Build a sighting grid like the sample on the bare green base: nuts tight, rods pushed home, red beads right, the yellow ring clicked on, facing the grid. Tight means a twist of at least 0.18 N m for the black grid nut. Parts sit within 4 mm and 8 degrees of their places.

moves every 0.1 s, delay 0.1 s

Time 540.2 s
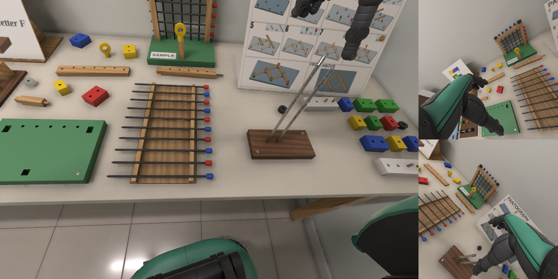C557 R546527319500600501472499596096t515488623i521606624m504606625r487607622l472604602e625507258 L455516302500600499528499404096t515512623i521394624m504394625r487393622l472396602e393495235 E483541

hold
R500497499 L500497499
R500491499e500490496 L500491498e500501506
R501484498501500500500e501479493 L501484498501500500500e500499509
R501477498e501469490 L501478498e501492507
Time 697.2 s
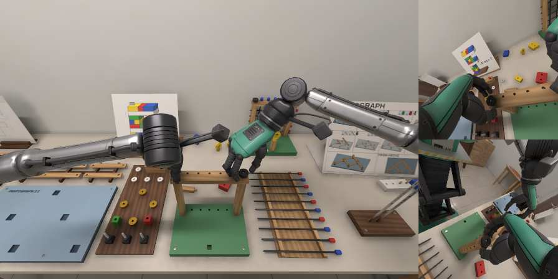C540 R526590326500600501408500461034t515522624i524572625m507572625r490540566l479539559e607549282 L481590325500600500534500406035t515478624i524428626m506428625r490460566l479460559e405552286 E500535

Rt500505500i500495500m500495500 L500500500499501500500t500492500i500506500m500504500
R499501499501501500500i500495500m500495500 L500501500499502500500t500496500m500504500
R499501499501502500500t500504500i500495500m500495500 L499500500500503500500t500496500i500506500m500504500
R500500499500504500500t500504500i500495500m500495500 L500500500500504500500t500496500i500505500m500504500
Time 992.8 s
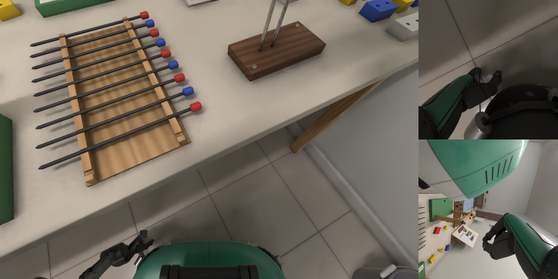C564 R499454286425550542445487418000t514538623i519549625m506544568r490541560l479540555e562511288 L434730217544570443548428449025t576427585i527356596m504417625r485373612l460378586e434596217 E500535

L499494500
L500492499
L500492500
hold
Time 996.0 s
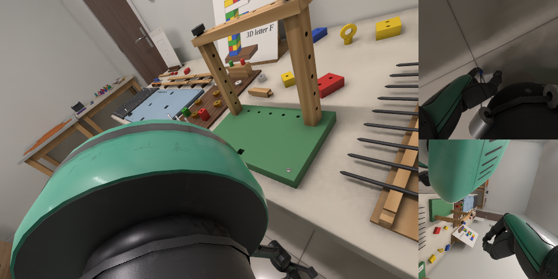C536 R553463251513550585404487523000t514538623i519549625m506544568r490541560l479540555e577520192 L466736288462570439469428437025t576427585i527356596m504417625r485373612l460378586e456604289 E572532

E375502
E355503
E339503
E325503
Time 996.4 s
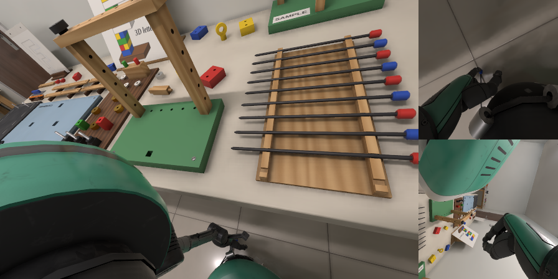C550 R535458274467550580406487470000t514538623i519549625m506544568r490541560l479540555e587515236 L442731261499570428506428430025t576427585i527356596m504417625r485373612l460378586e433599256 E542532

Ri500502500 E316504
E310504
E309504
E312503
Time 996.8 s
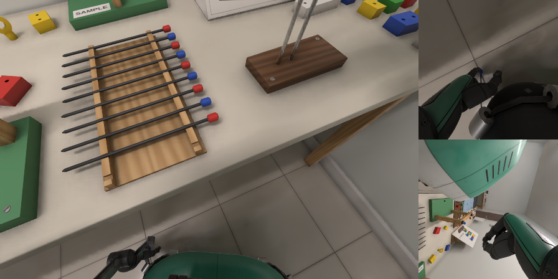C562 R498454285424550540447487416000t514538623i519549625m506544568r490541560l479540555e561511288 L434727214545570444549428450025t576427585i527356596m504417625r485373612l460378586e430595205 E499533

E319503
E329503
E343503
E360503
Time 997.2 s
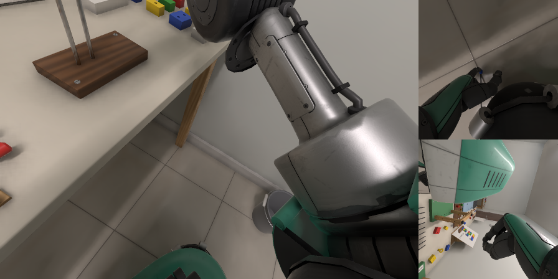C550 R462456268415550482512487402000t514538623i519549625m506544568r490541560l479540555e509513311 L458729173570570486569428493025t576427585i527356596m504417625r485373612l460378586e461597164 E455534

E381502
E404502
E429501
E455501
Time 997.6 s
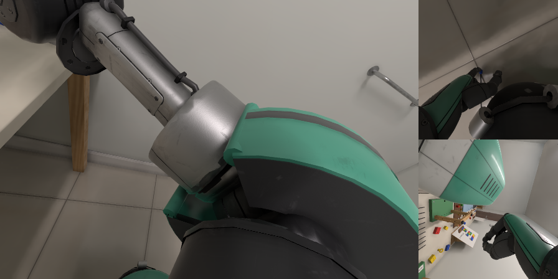C538 R449460243436550443560487421000t514538623i519549625m506544568r490541560l479540555e468517304 L493733159568570523564428529025t576427585i527356596m504417625r485373612l460378586e500601152 E427534

Ri500502500
hold
hold
hold
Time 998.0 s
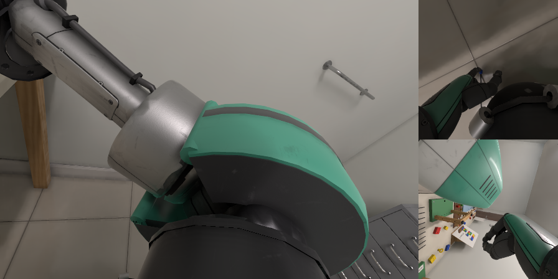C535 R448461236443550435569487429000t514538623i519549625m506544568r490541560l479540555e459518299 L502734158565570531559428537025t576427585i527356596m504417625r485373612l460378586e511602152 E420534

hold
Rt500502499i499503500
hold
Ri500503500 E512504
E537513
E572525
Ri500502500 E605537
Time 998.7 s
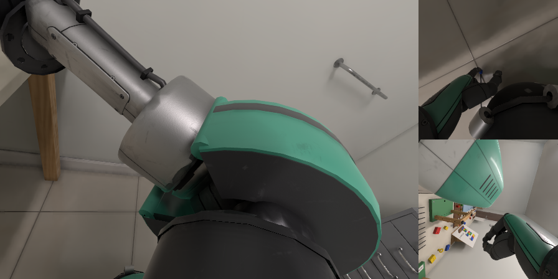C538 R448460240438550439564487424000t514538623i519549625m506544568r490541560l479540555e464517302 L496733159567570526562428532025t576427585i527356596m504417625r485373612l460378586e504601152 E424536

E627545
E633548
E622544
Rt501503500 E595534
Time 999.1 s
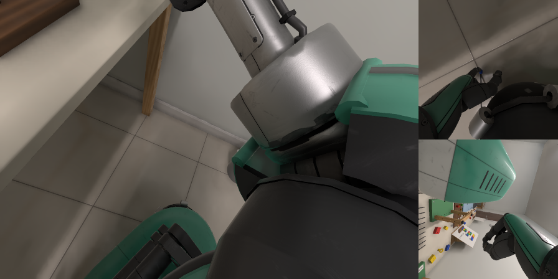C559 R459453270416550479516487402000t514538623i519548625m506544568r490541560l479540555e504510315 L459726175571570489570428496025t576427585i527356596m504417625r485373612l460378586e462594166 E453546

E558521
hold
Rt501503499
hold
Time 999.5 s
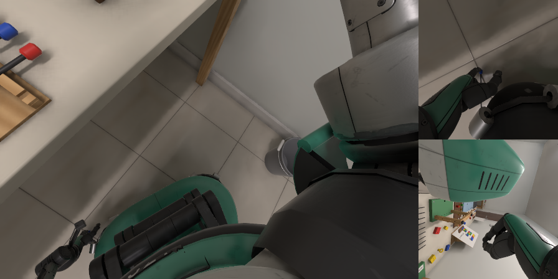C570 R470451281414550501491487401000t514538623i519549625m506544568r490541560l479540555e525508314 L446724190566570471566428479025t576427585i527356596m504417625r485373612l460378586e447592180 E468551

hold
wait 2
Li499506508m500491500r501509505
Li498505506m500482500r502516508
Li497505506m500482500r502517508
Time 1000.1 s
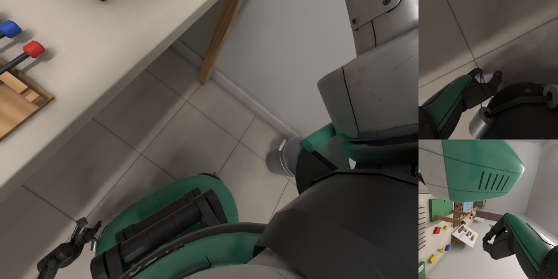C570 R470451282414550501491487401000t514538623i519549625m506544568r490541560l479540555e525508314 L446724190566570471566428478026t576427585i526358600m504413625r486377615l460378586e447592180 E468552

Li497512511m500482499r501514505
Li498514511m500482497r501510502
Li498513510m500482496r500507501
Li499513508m500485496
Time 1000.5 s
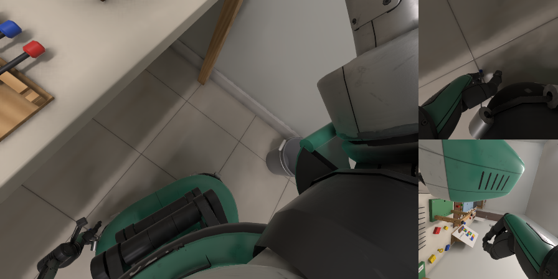C570 R471451282414550501491487401000t514538623i519549625m506544568r490541560l479540555e525508314 L446724190566570471566428478031t576427585i523373613m504389624r487395621l460378586e447592180 E468552

Li499511506m500489497
Li499511506m500492498
Li499508504m500493498
Li500509504m500494498
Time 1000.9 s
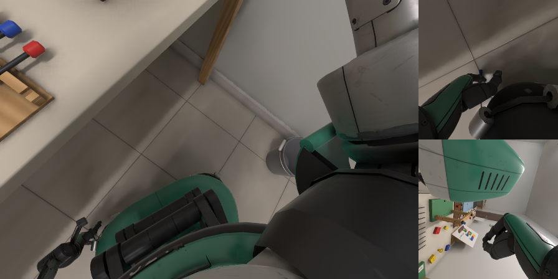C570 R470451282414550501491487401000t514538623i519549625m506544568r490541560l479540555e525508314 L446724190566570471566428478031t576427585i522386621m504374620r487397622l460378586e447592180 E468552

Li500510504m500495499
L499499499
L494495494500502501500
L488491488500505501500
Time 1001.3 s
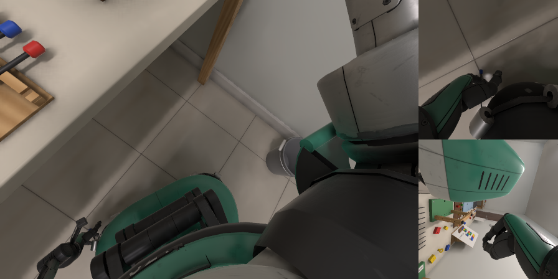C570 R471451282414550501491487401000t514538623i519549625m506544568r490541560l479540555e525508314 L446724190565570471566428478029t576427585i521396625m504368619r487397622l460378586e447592180 E468552

L485490483500511501500
L485491482500516501500
L486492482499519501500
L486492483499519500500
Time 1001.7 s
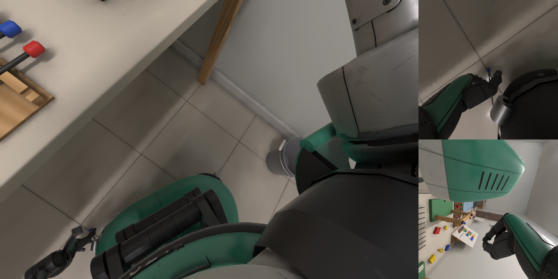C570 R470451282414550501491487401000t514538623i519549625m506544568r490541560l479540555e525508314 L440720183558571460563430467029t576427585i521397625m504368619r487397622l460378586e445589172 E468552

L487493485499519500500
Rt501502499 L487493485499520500500
L488494485499520500500
Ri500503500 L487494487500520500500
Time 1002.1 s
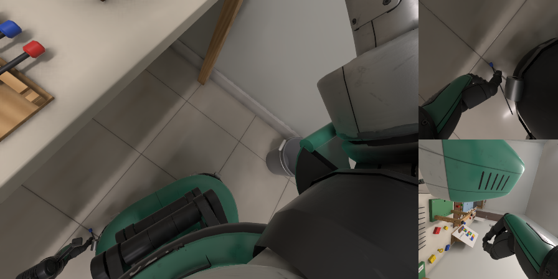C570 R470451282414550501491487401000t514538623i519549625m506544568r490541560l479540555e525508314 L434717176544570444551429452029t576427585i521397625m504368619r487397622l460378586e441587168 E468552

Ri500503500 L487495488500519500500
L488495489499519500500e488494495
Ri500502500 L488495489499519501500
L488496490499520501500
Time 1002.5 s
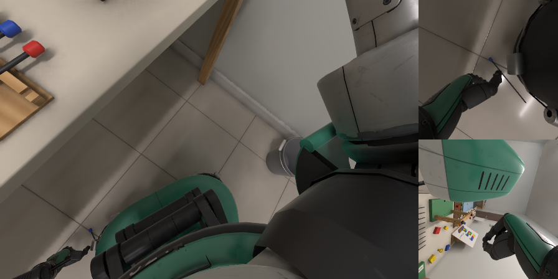C570 R471451282414550501491487401000t514538623i519549625m506544568r490541560l479540555e525508314 L428715170527570434536429440029t576427585i521397625m504368619r487397622l460378586e437584165 E468552

L489497491499520500500
L489497493498519500500
L489497494498519500500
L489497495499519500500
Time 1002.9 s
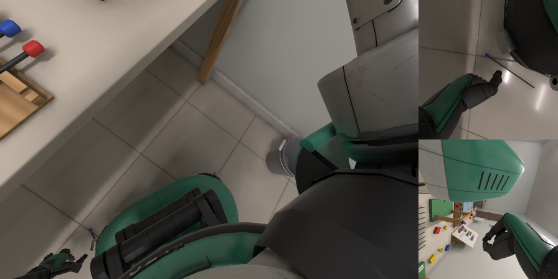C570 R471451282414550501491487401000t514538623i519548625m506544568r490541560l479540555e525508314 L423714167507568428519428434029t576427585i521397625m504368619r487397622l460378586e434583164 E468552

Rt501503500 L491498496499520500500
L492499497499520500500
L492500498499519500500
Rt501503499 L492500499498519500500
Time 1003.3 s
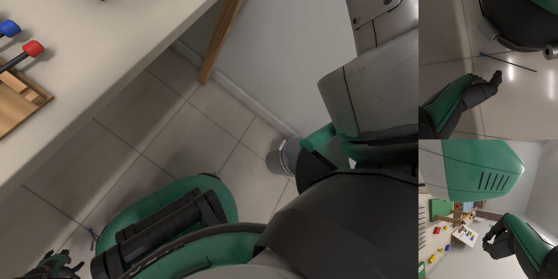C570 R471451282414550501491487401000t514538623i519549625m506544568r490541560l479540555e525508314 L418713165487568427499427432029t576427585i521397625m504368619r487397622l460378586e432582164 E468552

L493500501498519500500
L494501502498520500500
L495501503499520500500
L496502504499519500500
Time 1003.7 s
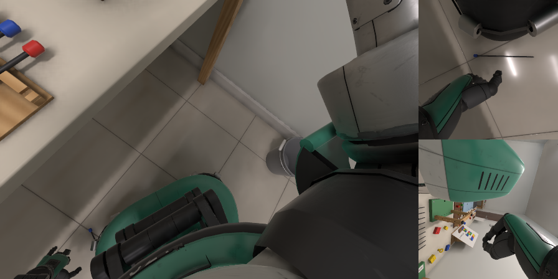C570 R471451282414550501491487401000t514538623i519549625m506544568r490541560l479540555e525508314 L414713166467566432481425437029t576427585i521397625m504368619r487397622l460378586e431582165 E468552

L497502505498519500500
L498503506498519500500
L499503508498519500500
L500504508498519500500
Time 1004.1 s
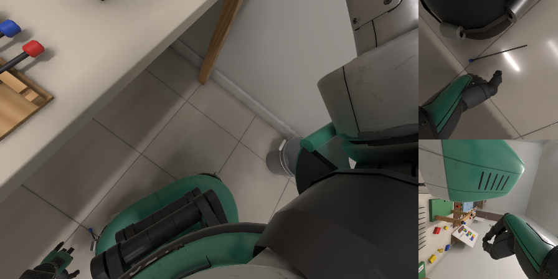C570 R471451282414550501491487401000t514538623i519549625m506544568r490541560l479540555e525508314 L412714168450564442465424446029t576427585i521397625m504368619r487397622l460378586e431583167 E468552

L500504509498520500500
L501505510499520500500
L502505512499519500500
L504506512498519499500
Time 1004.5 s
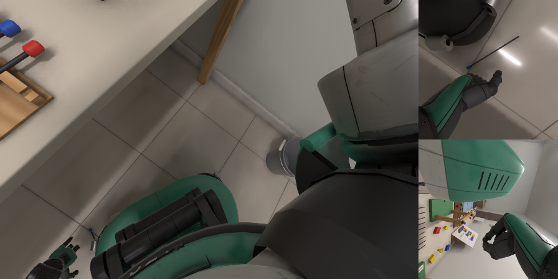C570 R471451282414550501491487401000t514538623i519549625m506544568r490541560l479540555e525508314 L412716173435563457451423460029t576427585i521397625m504368619r487397622l460378586e432584170 E468552

L505506514498519500500
L507507515498519500500
Ri500503500 L509509516498519500500
Ri500503500 L509509517498518500500
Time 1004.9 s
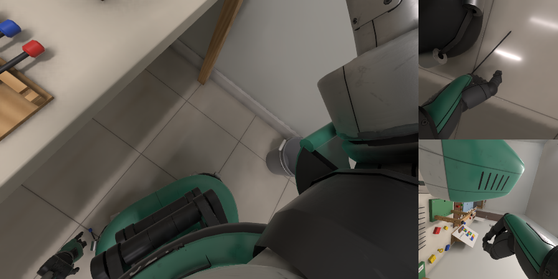C570 R471451282414550501491487401000t514538623i519549625m506544568r490541560l479540555e525508314 L414719179426562474442422477029t576427585i521397625m504368619r487397622l460378586e434587174 E468552

L507506511499512499500
Ri500502500 L503502505
hold
hold
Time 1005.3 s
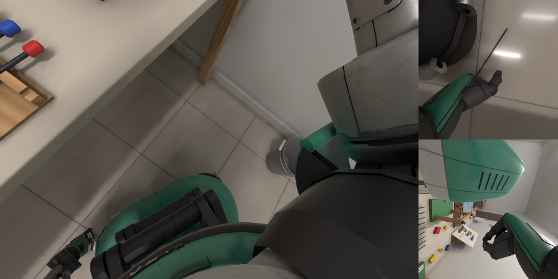C570 R471451282414550501491487401000t514538623i519549625m506544568r490541560l479540555e525508314 L416721183424563484439422486029t576427585i521397625m504368619r487397622l460378586e437589178 E468552

E502499
E519495
E548487
E580478
E602472
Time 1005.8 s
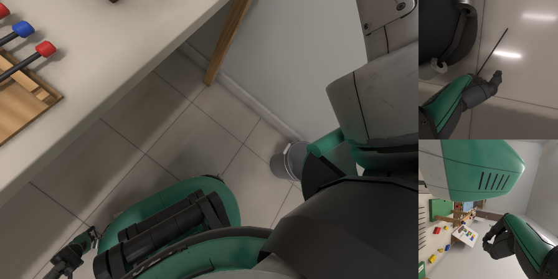C571 R474451283414550506485487402000t514538623i519549625m506544568r490541560l479540555e530508312 L414721188423563488438422489029t576427585i521397625m504368619r487397622l460378586e434589182 E472551

E603472
E584477
hold
hold
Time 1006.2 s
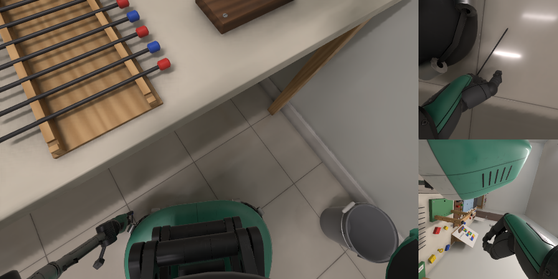C573 R494451288422550536451487414000t514538623i519549625m506544568r490541560l479540555e558508295 L405722220424563516438422512029t576427585i521397625m504368619r487397622l460378586e422590207 E495544

hold
hold
hold
hold
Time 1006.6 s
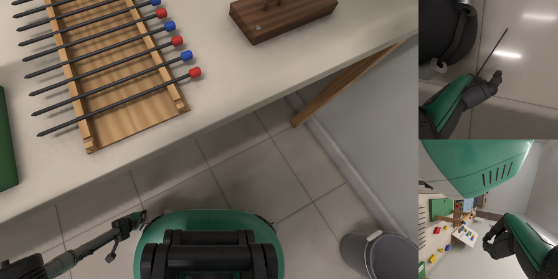C572 R499452288425550542445487418000t514538623i519549625m506544568r490541560l479540555e562509290 L404723227425563522439422517029t576427585i521397625m504368619r487397622l460378586e420590213 E500543

hold
L500508500501500501500
L500514499501500502500
L502511498
hold
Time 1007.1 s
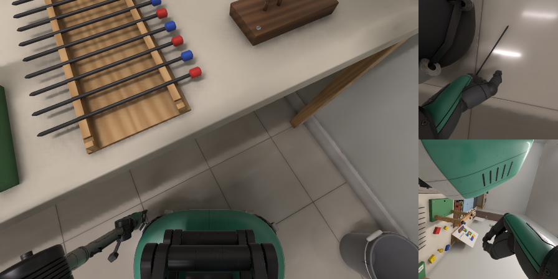C572 R499452288425550542445487418000t514538623i519549625m506544568r490541560l479540555e562509290 L404726227424561522441421516029t576427585i521397625m504368619r487397622l460378586e428593215 E500543

hold
hold
B500497503
B501486510
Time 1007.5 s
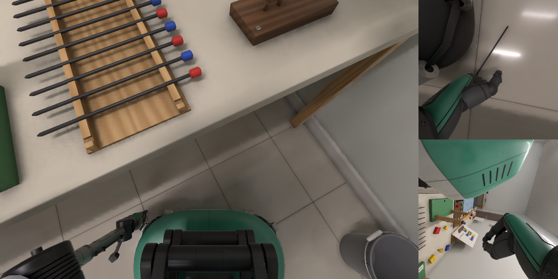C572 R499452288425550542445487418000t514538623i519549625m506544568r490541560l479540555e562509290 L405726227424561522441421516029t576427585i521397625m504368619r487397622l460378586e431594217 E500543

B502471522
B504457533
B505447541
B506440546
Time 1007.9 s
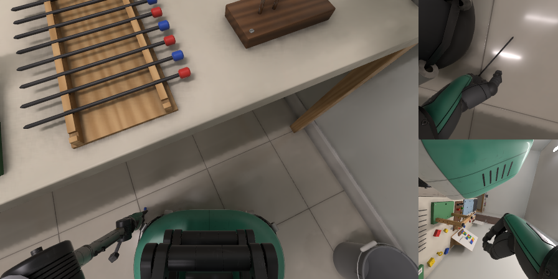C571 R499452288425550542445487418000t514538623i519549625m506544568r490541560l479540555e561509289 L405727227424561522441421516029t576427585i521397625m504369619r487397622l460378586e429594218 E500543

B506438548
B506440546
B505447541
B504457534
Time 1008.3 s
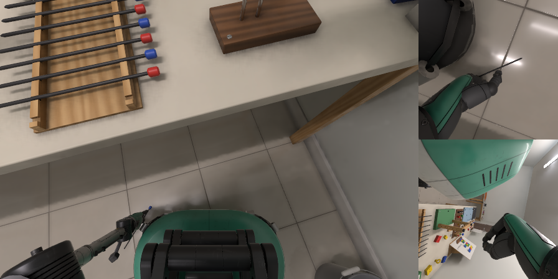C572 R499452288425550542445487418000t514538623i519549625m506544568r490541560l479540555e561509289 L404726227424561522441421516029t576427585i521397625m504369619r487397622l460378586e428594218 E500543

B503470524
B501485512
hold
hold
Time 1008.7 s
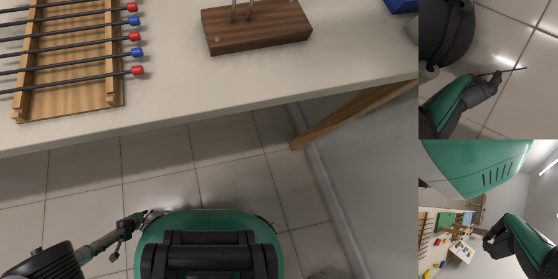C572 R499452288424550542445486418000t514538623i519549625m506544568r490541560l479540555e562509290 L404726226424561522441421516029t576427585i521397625m504369619r487397622l460378586e430594217 E500543

hold
hold
hold
hold
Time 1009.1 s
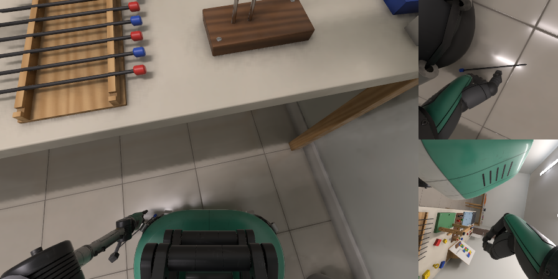C572 R499452288425550542445487418000t514538623i519549625m506544568r490541560l479540555e562509290 L404726227424561522441421516029t576427585i521397625m504369619r487397622l460378586e431594217 E500543

hold
hold
hold
hold
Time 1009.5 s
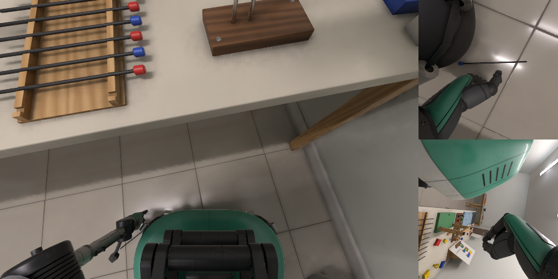C572 R499452288425550542445487418000t514538623i519549625m506544568r490541560l479540555e562509290 L404726227424561522441421516029t576427585i521397625m504369619r487397622l460378586e431594217 E500543

hold
hold
hold
hold
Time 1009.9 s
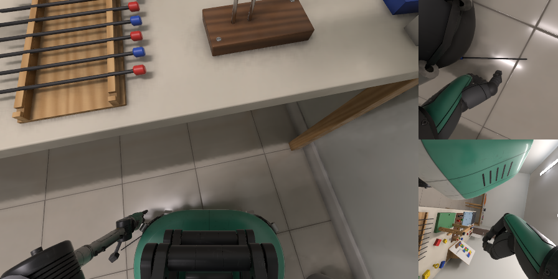C572 R499452288425550542445487418000t514538623i519549625m506544568r490541560l479540555e562509290 L405726227424561522441421516029t576427585i521397625m504369619r487397622l460378586e431594217 E500543

hold
hold
hold
hold
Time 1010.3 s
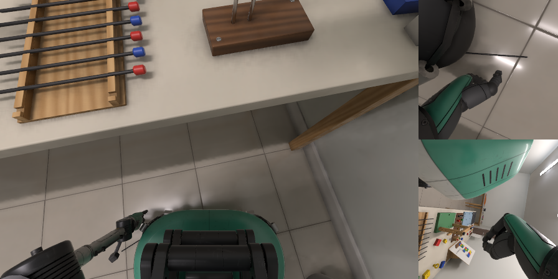C572 R499452288425550542445487418000t514538623i519549625m506544568r490541560l479540555e562509290 L405726227424561522441421516029t576427585i521397625m504369619r487397622l460378586e431594217 E500543

hold
hold
hold
hold
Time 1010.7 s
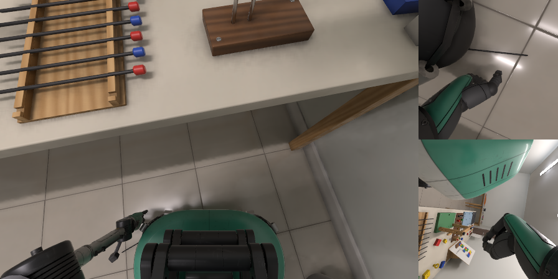C572 R499452288425550542445487418000t514538623i519549625m506544568r490541560l479540555e562509290 L405726227424561522441421516029t576427585i521397625m504369619r487397622l460378586e431594217 E500543

hold
L500492500
L501486501
L507488501499500499500
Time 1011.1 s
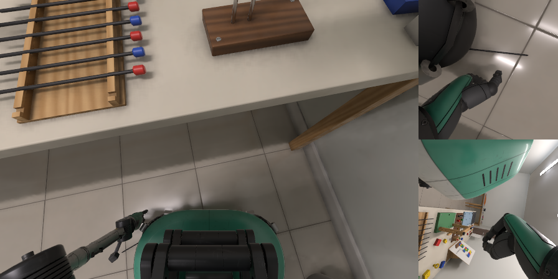C572 R499452288425550542445487418000t514538623i519549625m506544568r490541560l479540555e562509290 L405724227424561522441421516029t576427585i521397625m504369619r487397622l460378586e428593215 E500543

L515496504498501497500
L519501505497501497500
L518502505498500497500
Ri499502500 L513501503499500498500
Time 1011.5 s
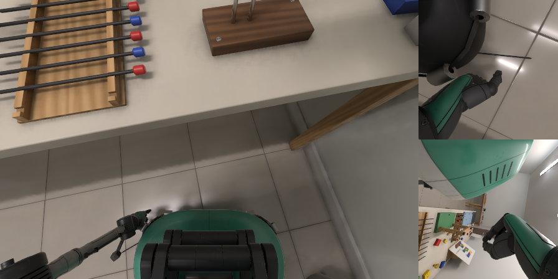C572 R499452288425550542445487418000t514538623i519549625m506544568r490541560l479540555e562509290 L411723228427565521438424519029t576427585i521397625m504369619r487397622l460378586e422591213 E500543

hold
hold
hold
Lm500508503r499486496
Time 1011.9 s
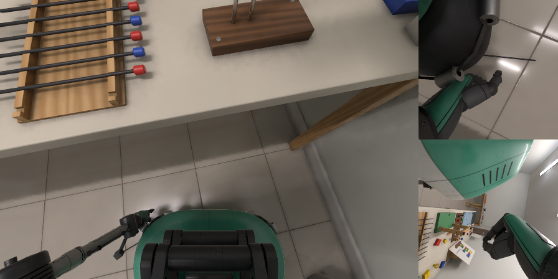C572 R499452288425550542445487418000t514538623i518549625m506544568r490541560l479540555e562509290 L413723229427566521437425519029t576427585i521397625m504369619r487397622l460378586e423591213 E500543

Lr498483494
Lr497483493
Lr497484491
Lr498484490
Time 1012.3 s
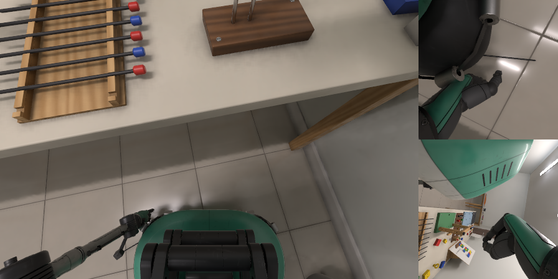C572 R499452288425550542445487418000t514538623i518549625m506544568r490541560l479540555e562509290 L413723229427566521437425519025t576427585i521397625m504376622r485380616l460378586e423591213 E500543

Ri500502500 Lr499485489
Ri500502500 Lr499488490
Ri500502500 Lr499491493
Ri500502500
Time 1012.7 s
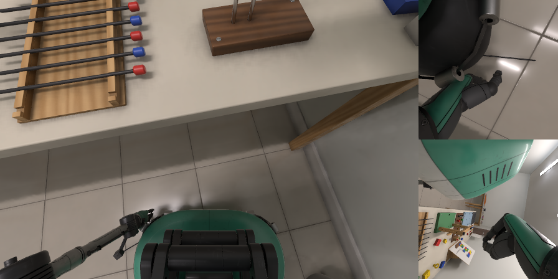C572 R499452288425550542445487418000t514538623i518549625m506544568r490541560l479540555e562509290 L413723229427566521437425519025t576427585i521397625m504376622r483362603l460378586e423591213 E500543

Ri500502500 Lr500496497
Ri500502500 Lr500497497
Ri500502500
Ri500502500 B500499501
Ri500502500 B501494509
Ri500502500 B504484525
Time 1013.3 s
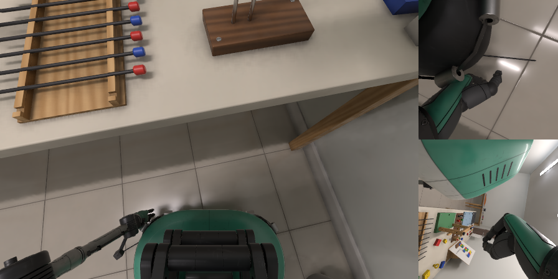C572 R499452288425550542445487418000t514538623i518549625m506544568r490541560l479540555e563509290 L413723229428566521437425519025t576427585i521397625m504376622r482355598l460378586e423591213 E500543

Ri500502500 B508473543
Ri500502500 B510464557
Ri500502500 B512459566
Ri500502500 B513457570
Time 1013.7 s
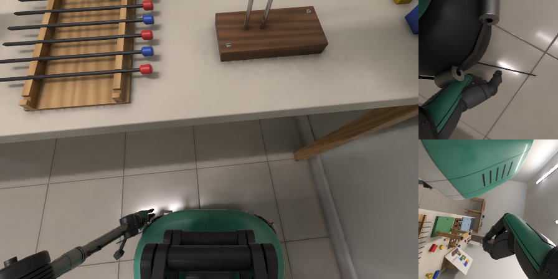C572 R499452288425550542445487418000t514538623i518549625m506544568r490541560l479540555e563509288 L413723229428566521437425519025t576427585i521397625m504376622r482355598l460378586e421591215 E500543

Ri500502500 B513459567
Ri500502500 B510464558
Ri500502500 B507472544
Ri500502500 B504483528
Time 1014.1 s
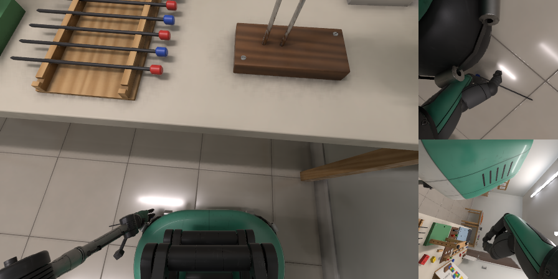C572 R499452288425550542445486418000t514538623i519549625m506544568r490541560l479540555e562509289 L412723228427566521437424519025t576427585i521397625m504376622r482355598l460378586e421591214 E500543

Ri500502500
hold
hold
hold
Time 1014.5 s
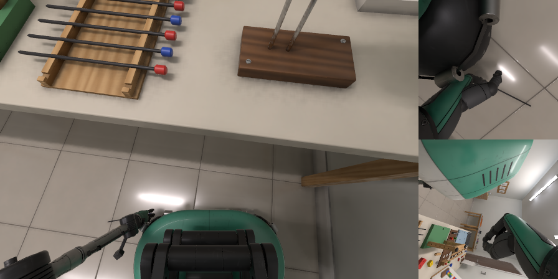C572 R499452288425550542445487418000t514538623i519549625m506544568r490541560l479540555e563509290 L413723229428566521437425519025t576427585i521397625m504376622r482355598l460378586e423591213 E500543

hold
hold
hold
L499503500497504500500
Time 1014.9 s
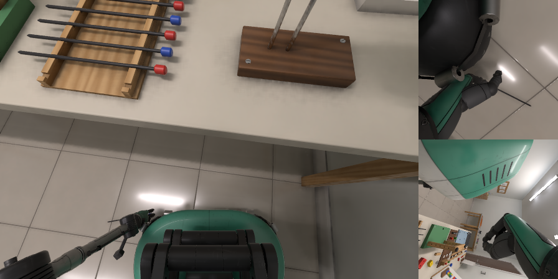C572 R499452288425550542445487418000t514538623i519549625m506544568r490541560l479540555e562509290 L413723229427566521437425519025t576427585i521397625m504376622r482355598l460378586e422591213 E500543

L497506501495508500500
L497509502
L498510501
L501509500
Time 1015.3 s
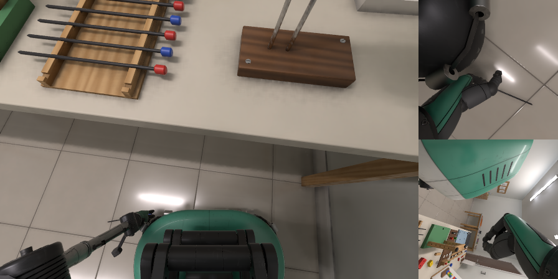C572 R499452288425550542445487418000t514538623i519549625m506544568r490541560l479540555e562509290 L412726229429567523439426527025t576427585i521397625m504376622r482355598l460378586e426593217 E500543

L501506499
hold
hold
hold
